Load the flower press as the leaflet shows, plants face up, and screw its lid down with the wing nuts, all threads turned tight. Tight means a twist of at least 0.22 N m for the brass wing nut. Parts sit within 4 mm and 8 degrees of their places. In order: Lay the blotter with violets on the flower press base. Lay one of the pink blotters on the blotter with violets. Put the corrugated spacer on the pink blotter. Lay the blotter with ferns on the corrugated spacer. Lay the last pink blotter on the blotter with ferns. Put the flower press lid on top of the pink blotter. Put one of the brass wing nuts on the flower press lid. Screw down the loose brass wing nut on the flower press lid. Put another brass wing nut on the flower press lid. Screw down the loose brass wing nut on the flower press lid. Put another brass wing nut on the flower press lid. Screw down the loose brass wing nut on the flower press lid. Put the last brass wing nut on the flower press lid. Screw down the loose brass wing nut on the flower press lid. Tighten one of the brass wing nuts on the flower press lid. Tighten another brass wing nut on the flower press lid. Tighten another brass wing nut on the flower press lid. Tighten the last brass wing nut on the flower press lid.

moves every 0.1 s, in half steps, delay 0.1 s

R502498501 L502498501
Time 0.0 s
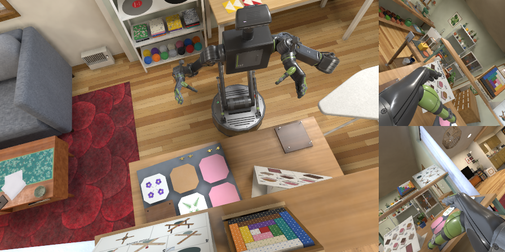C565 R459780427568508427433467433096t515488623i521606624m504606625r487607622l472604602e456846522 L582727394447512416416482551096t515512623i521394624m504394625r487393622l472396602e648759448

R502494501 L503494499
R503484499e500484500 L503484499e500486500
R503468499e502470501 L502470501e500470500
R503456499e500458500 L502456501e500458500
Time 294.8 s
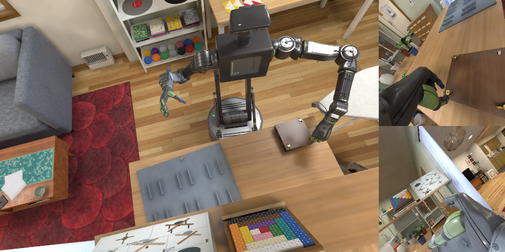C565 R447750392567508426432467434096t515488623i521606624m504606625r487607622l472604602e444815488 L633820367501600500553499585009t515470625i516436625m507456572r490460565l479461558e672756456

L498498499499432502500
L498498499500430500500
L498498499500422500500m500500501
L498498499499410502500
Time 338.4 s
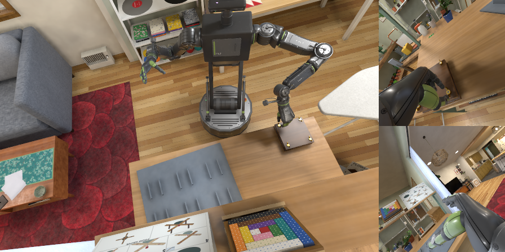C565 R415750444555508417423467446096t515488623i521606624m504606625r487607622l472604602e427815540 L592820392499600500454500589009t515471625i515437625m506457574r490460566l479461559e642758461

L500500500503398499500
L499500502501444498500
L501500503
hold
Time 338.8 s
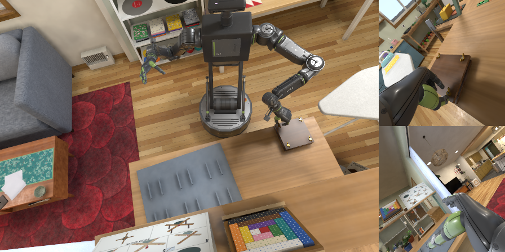C565 R415750444555508417422467446096t515488623i521606624m504606625r487607622l472604602e427815539 L592820391500600499408500540009t515471625i515437625m506457574r490460566l479461559e631762447

L501500503502500501500
hold
hold
L499518502e498502499
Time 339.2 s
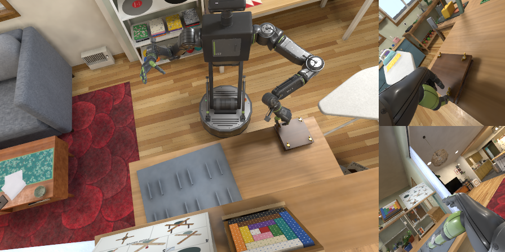C565 R415750444555508417423467446096t515488623i521606624m504606625r487607622l472604602e427815539 L592820392500600500408500539009t515471625i515437625m506457574r490460566l479461559e630762447

L499532502500508500500t500498499e499508502
L499524502500550500500t501492498i501505499e524496526
L500508500500594500500t500498500i500502501e556486560
L501498503498616499500t501492498i501507498m500500499r500500499e565480579
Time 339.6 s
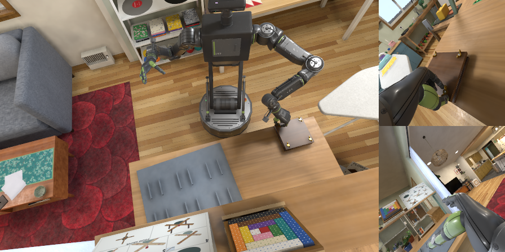C565 R415750444555508417422468446096t515488623i521606624m504606625r487607622l472604602e427815539 L592825391500600501420499560004t516467624i516438625m506457574r490460566l479461559e635761453

L502496504497618501500t501485495i503515495m500500497r500500497l500500497
L501498503499610502500t501484494i503515494l501500497
L499496502500598500500t499490497i501511496m500500497r500500497e533480558
L499496502497588501500t499493498i501510497m500500497r500500497l501499498
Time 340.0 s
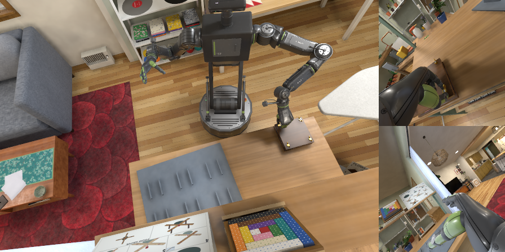C565 R415750444555508417423467446096t515488623i521606624m504606625r487607622l472604602e427815539 L592825392500600501481499598000t517463623i517439625m506457572r490460563l479461557e644759465

L499496502497576501500t499494499i501510497m500500497l500500498
L500496500499568502500t499495499i501508498m500500497r500500497l500500498
L500496500499564502500t499497499i501506498m500500497r500500497l500500498
L502498501498562499500t499499500i501504499m500500497l500499498
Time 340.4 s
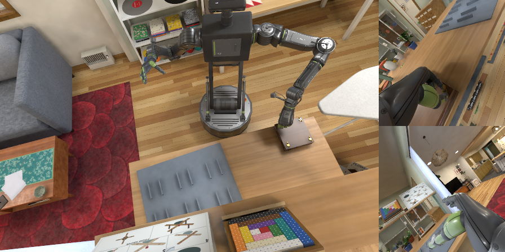C565 R415750444555508417423467446096t515488623i521606624m504606625r487607622l472604602e427815539 L592825392500600501538499593001t516464624i515439625m506456568r490460560l479460555e647756471

L502498501498562499500t499500500i501503499m500499498r499499499
L501498498500564500500t498501500i500502499m500499500r499498501l500500501
L501498498500566500500t498502500i500501499m500500502r500499502
L500498500498574499500i500501500m500501503r500500503l500501503
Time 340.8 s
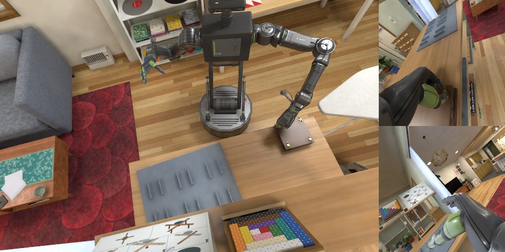C565 R415750444555508417423467446096t515488623i521606624m504606625r487607622l472604602e427815540 L592825391500600501579500561003t516465624i516438625m506455566r490459559l478460553e645757468

L502498501498584499500t498500500i501503500m500501503
L500498500500594500500t498495499i501508498l501500501
L500500500501606498500t499492498i502512497m500499498r500499498l501499498
L500500500501616498500t499498499i501506498m500500497e428512413
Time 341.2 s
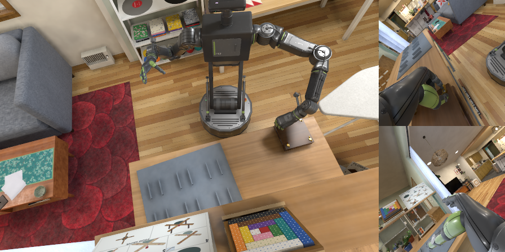C565 R415750444555508417423467446096t515488623i521606624m504606625r487607622l472604602e427815540 L592825391500600500599500511003t516465624i516438625m506457569r490459561l478460556e640760459

L502500501501620498500t499500500i501504499m500499498
L502496501501600498500i500502499
L503490502500512500500t500499500i500501500m500500501r500500501l500500501e494494494
L503482502498426499500t500501500i500499500e556486551
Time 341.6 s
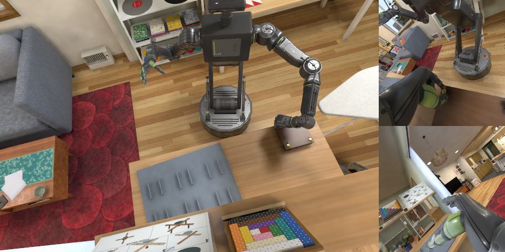C565 R415750444555508417422468446096t515488623i521606624m504606625r487607622l472604602e427815540 L592825391499600500577501436003t515465624i516438625m506456566r490458559l479459554e625763443

L504474505498386499500t500502500i500497500e583482585
L501472505499380502500t500504500m500500501e578480593
L500480504501386503500t500504500m500501503r500501503l500501502e563482587
L497488501499394502500i499500500m500501504r500502503l501502503e548478576
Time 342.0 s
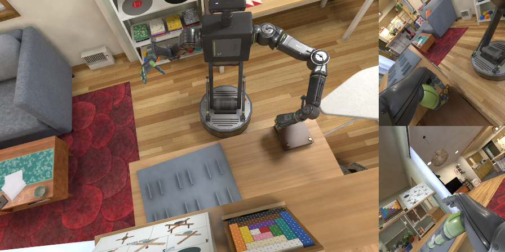C565 R415750445555508417423467446096t515488623i521606624m504606625r487607622l472604602e427816540 L593821391501600500600499498006t516467624i516436625m506456567r490458560l478459555e639759457

L496496500499408502500m500501504r500502503
L496496502498422503500m500500502r500500502l500501502
L498498503499428502500m500500502r500500502l500500502
L498498503499430502500
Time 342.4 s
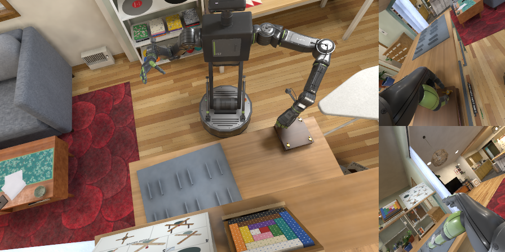C565 R415750444555508417423467446096t515488623i521606624m504606625r487607622l472604602e427815539 L592820391500600500574499567008t515469624i515436625m506457572r490460564l479461558e647755471

L496498502499432502500m500499502r500500502
L497498501500434500500
L498498499502434501500
L498498499499426502500
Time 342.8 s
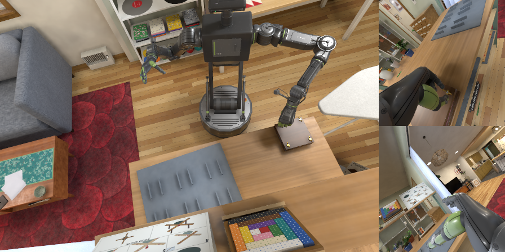C565 R415750444555508417423467446096t515488623i521606624m504606625r487607622l472604602e427815539 L592820392500600500538499592008t515469624i515436625m507457573r490460566l479461559e648755473

L500498500500414500500
L498498499500406500500
L499500497500396500500
L501500498500386500500e447514416
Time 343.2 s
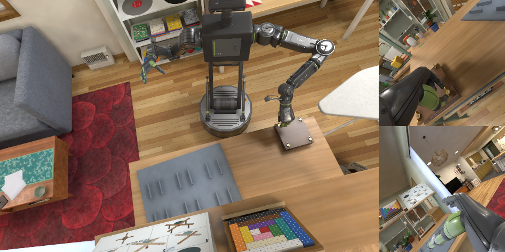C565 R415750445555508417423467446096t515488623i521606624m504606625r487607622l472604602e427815539 L592820392500600500479500598008t515469624i515436625m507457574r490460566l479461559e645757466

L500500500502380501500
L500500500503386499500
L499502502503428499500
L499500502501474498500
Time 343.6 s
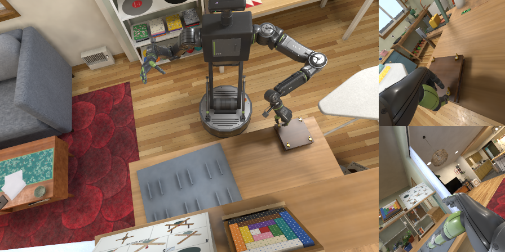C565 R415750444555508417422467446096t515488623i521606624m504606625r487607622l472604602e427815540 L592820392499600499413499549008t515469624i515436625m507457574r490460566l479461559e632761449

hold
hold
hold
hold
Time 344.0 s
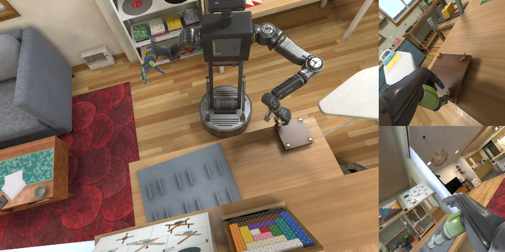C565 R415750444555508417423467446096t515488623i521606624m504606625r487607622l472604602e427815540 L592820392500600500408500539008t515469624i515436625m507457574r490460566l479461559e630762447

L499518502e500502500
L501532503500508500500e502506504
L501524503500550500500t500493498i501508498m500500499r500500499e526494527
L502508501500594500500t499499500i500502500m500500501r499500500
